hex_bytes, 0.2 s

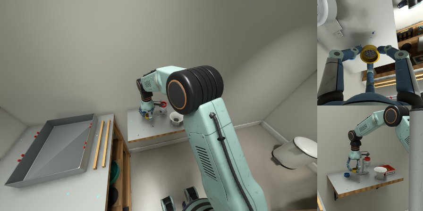R -71 555 483, 0 100 0, -63 0 -78, 41, tips 0 -29 146, 24 15 146, -24 14 146. Camera 658, 0 69 73, 100 0 0

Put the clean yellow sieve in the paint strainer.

82A7105FE7FD7FF742D15800800800800800800800800800
